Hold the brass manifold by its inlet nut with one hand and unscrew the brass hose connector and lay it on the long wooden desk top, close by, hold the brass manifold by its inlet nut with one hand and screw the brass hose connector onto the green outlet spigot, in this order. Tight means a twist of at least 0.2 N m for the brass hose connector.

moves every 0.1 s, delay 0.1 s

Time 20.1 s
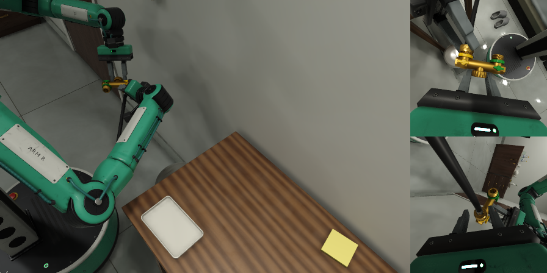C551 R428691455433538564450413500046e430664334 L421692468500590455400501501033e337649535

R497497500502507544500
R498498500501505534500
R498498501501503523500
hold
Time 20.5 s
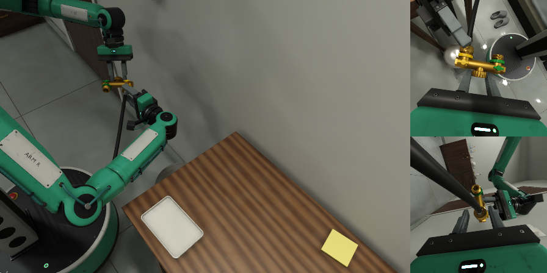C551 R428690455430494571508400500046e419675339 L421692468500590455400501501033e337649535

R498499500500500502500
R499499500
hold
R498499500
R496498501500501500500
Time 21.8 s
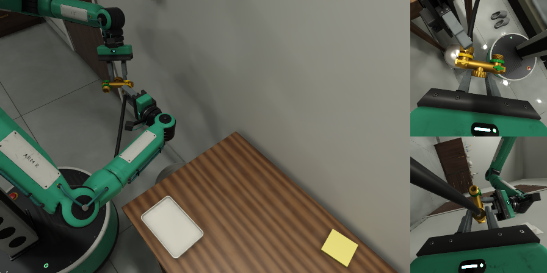C551 R427690456430496572505400499031e417676339 L421692468501589455400501501033e337649535

R499501500499500468500e517483487
R500501500499500460500
R500501499499501456500
R501500499499501454500
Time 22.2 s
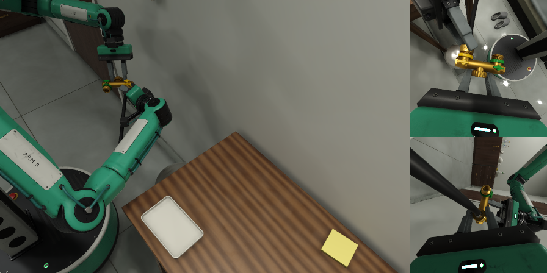C551 R427691456438532572454411500030e423669332 L421692468501589455400502500033e337650535

R501500500499500454500
R501500500499500456500
R501500500500500456500
R500499500500499457500e493505498
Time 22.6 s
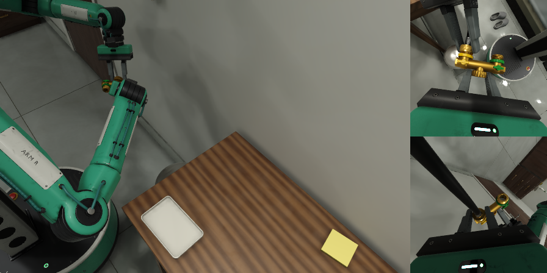C551 R428692456469563571411454502030e429660325 L421692468500589454400501501033e337650535

R500498500500499457500
R499499500499499457500
R499499501499499457500
R499498501499499456500
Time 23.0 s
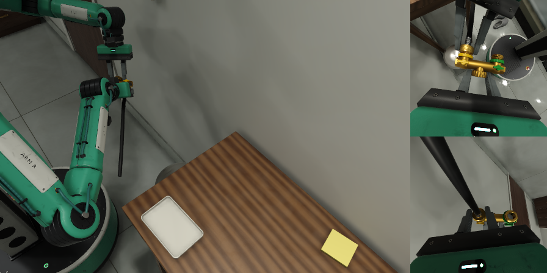C551 R429691455515569571402518503030e423665325 L421692468500589454400501501033e337649535

R499498500499499456500
R498498500499499457500
R497498500499500457500
R497498500499500456500
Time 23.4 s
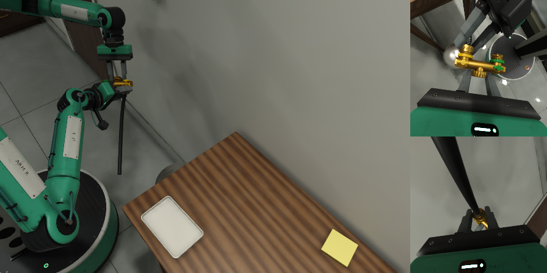C551 R431690456559540570441581503030e408675325 L421692468499589455400500502033e338649535

R496499500498500459500e477510501
R495500500498499466500
R495500501498499475500
R495501501499499487500
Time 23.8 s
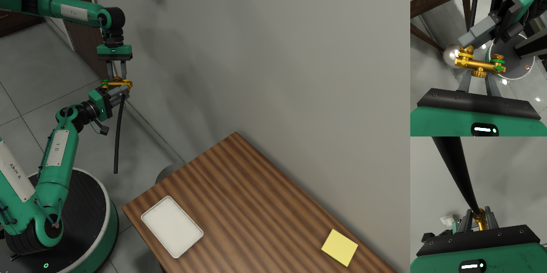C551 R431689455572503569494600502030e397680325 L420692468499590455400500502033e337649535

hold
hold
hold
R496502500499499500511
hold
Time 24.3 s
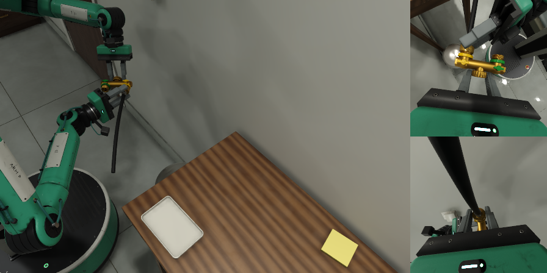C551 R431689455572498569501600502030e396680326 L420692468499590455400500502033e337649535

hold
L499498500500500500500
R500501500500500503500
R503501500500500517500e486504498 L499498500
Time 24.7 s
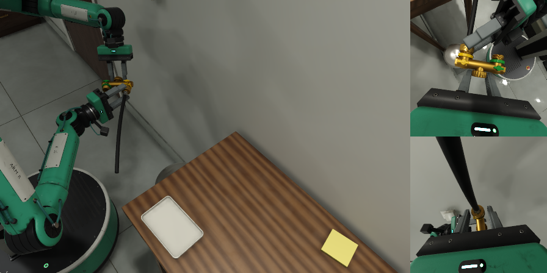C551 R430690456572498570501600501041e396680325 L421692468500590456400500501033e338649534

R504501499501500532500
R502501499501500539500
R500502500501500540500
R498503500500499541500e538486503
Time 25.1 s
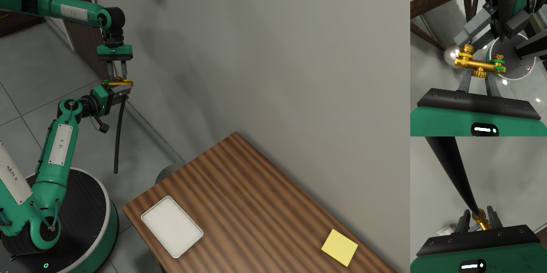C551 R431690455567526570461592503041e395680325 L421692468500590456400500501033e338649534

R497502500500499543500
R496501500500499545500
R495501500501499546500
R496501500501499545500
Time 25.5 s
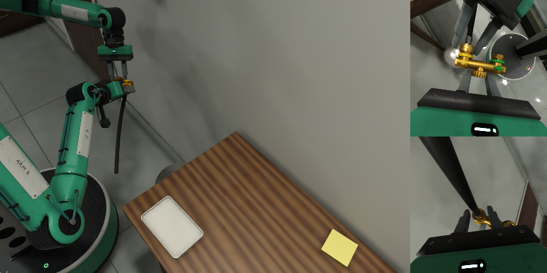C551 R430692456531563571409542502041e411673325 L421692468500590456400500501033e338649534

R496500500500499545500
R497499499500499546500e525481501
R497499500500500547500e506500506
R496499500501500549500e496511512
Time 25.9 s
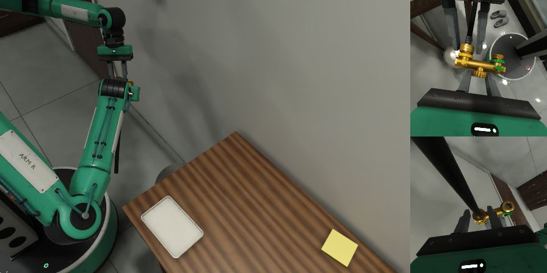C551 R429692456490569571401484501041e424664325 L421692468500590456400500501033e338649534

R495497500502499549500e493514516
R497496500501499550500e491517520
R497496501501499550500
R496496501501499549500
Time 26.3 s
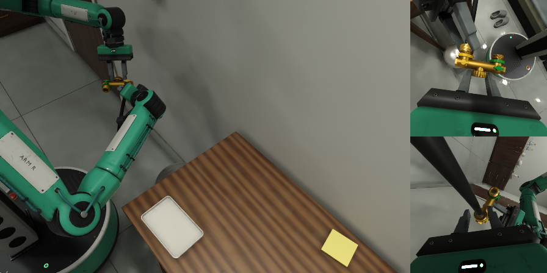C551 R428691455441537572447415500041e421670331 L421692468500590456400500501033e338649534

R496496500501499544500
R498496500501500533500
R498497500500500521476
R498499500500500509500
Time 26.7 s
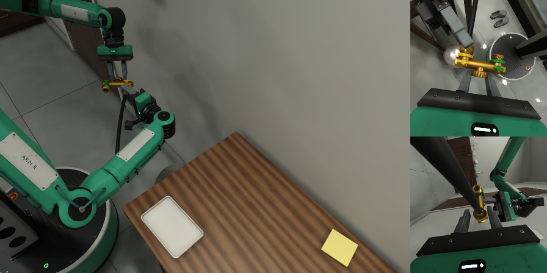C551 R427690455430497572503400499041e415678339 L421692468500590456400500501033e338649534

hold
hold
R498500500500500488500
R498501500499500468500
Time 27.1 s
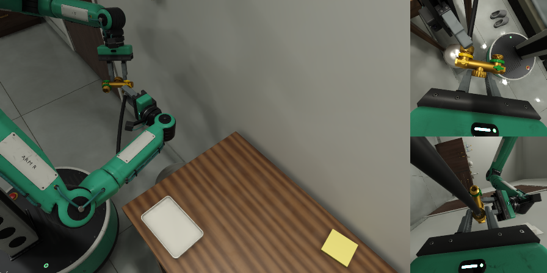C551 R427690455430495572505400499030e414679340 L421692468500590456400500501033e338649534

R499502500498501454500
R500503499499501449500
R501503499499500449500
R502502499498500450500
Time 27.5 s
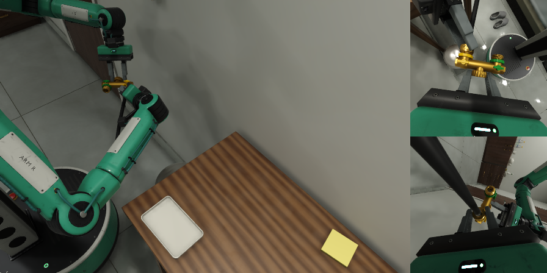C551 R427691455445541572440420500030e420671332 L421692468500589455400500501033e337649534

R502501499498500451500
R502501499499500453500
R502500499500500454500e491505496
R502499499500500454500e475519500
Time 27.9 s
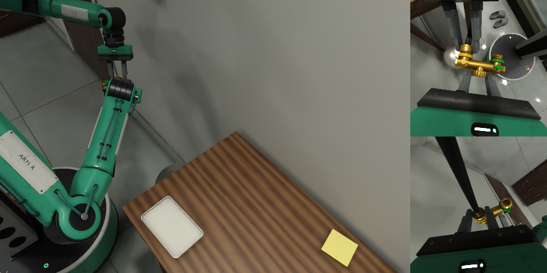C551 R429692455488569571402481502030e424665325 L421692468500589455400500502033e338649534

R501498500500500454500e450536506
R502498499499500455500e434540508
R501498498498500454500
R502498498498500455500
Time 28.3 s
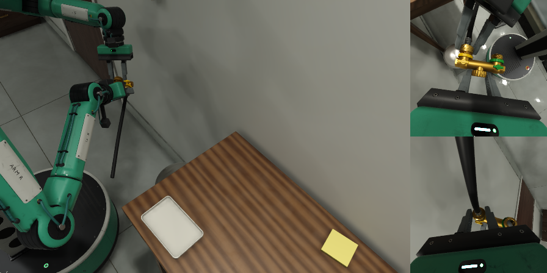C551 R430692455531563571409541503030e404678326 L421692468500589455400500501033e338649534

R502498498499500457500
R501498498499500460500
R500498498498500465500
R499499498498501468500
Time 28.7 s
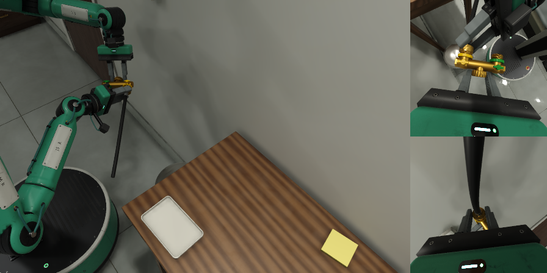C551 R431690455564532570453588504030e382684325 L421692468500589455400500501033e338649534

R499499498498501470500
R499500498498501472500e475503506
R499501499499500478500
R499502499499500488500
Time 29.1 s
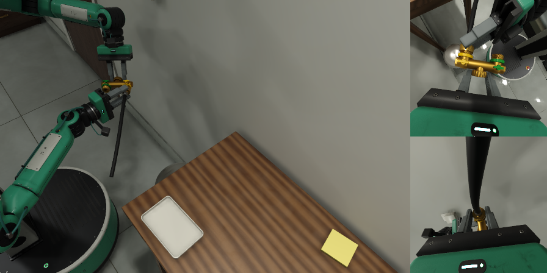C551 R431689455572497569501600502030e367686327 L421692468500590456400500501033e338649534

hold
hold
R499500498499500500511
hold
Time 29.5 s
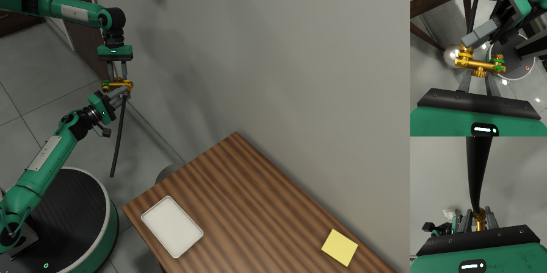C551 R431689455572493570508600502030e368686327 L421692468500590456400500501033e338649534

hold
hold
R499500500
R499501500500500508500e480504507
R500501501500500517500e469505511
